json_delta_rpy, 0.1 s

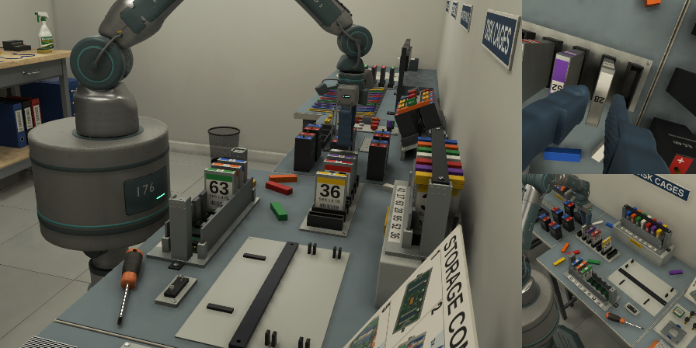R 533 336 988, 0 0 -100, -26 96 0, 21. Base. Camera 1017 -831 1343, -50 79 -34, 84 54 2

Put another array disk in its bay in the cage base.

{"arm": {"position": {"x": -0.1, "y": -0.1, "z": -2.2}, "rotation": {"roll": -0.1, "pitch": 0.0, "yaw": 0.3}}}
